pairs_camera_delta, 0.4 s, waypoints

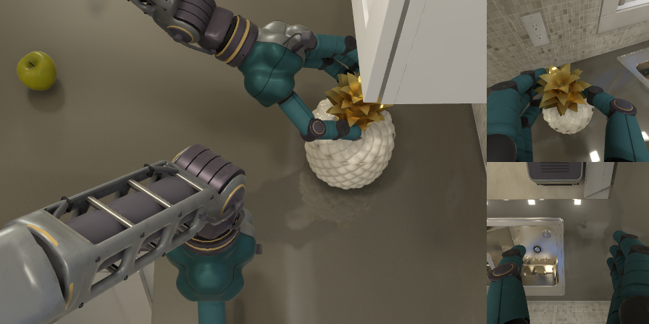R -46 204 1143, 0 51 86, -1 -86 51, 202, tips 0 -119 232, 37 116 235, 0 116 235, -37 116 235. L 200 -100 1324, 84 42 34, -28 88 -39, 92, tips 0 46 234, 37 -59 239, 0 -75 237, -37 -56 239. Camera 1296, 0 -51 -86

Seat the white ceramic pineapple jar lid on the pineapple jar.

R: position x=+1 y=+0 z=+0 rotation rx=+0.1 ry=+0.0 rz=+0.0 | L: position x=-1 y=+2 z=+5 rotation rx=-0.3 ry=-0.2 rz=+0.0 grip=+25 thumb thumb_x=+0 thumb_y=+19 thumb_z=+0 index index_x=+0 index_y=-15 index_z=+0 middle middle_x=+0 middle_y=-13 middle_z=-1 ring ring_x=+0 ring_y=-15 ring_z=+0
